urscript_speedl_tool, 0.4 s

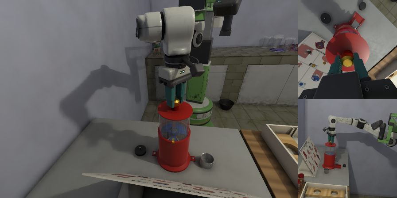R 70 241 382, 0 100 1, 82 -1 58, 31. Base. Camera 536, -4 51 86, 100 7 0

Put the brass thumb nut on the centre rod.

speedl(in_tool([-0.001, -0.001, 0.001, 0.00, 0.01, 2.11]), a=5)
rq_move(183)
set_base([0.000, 0.000, 0.000])
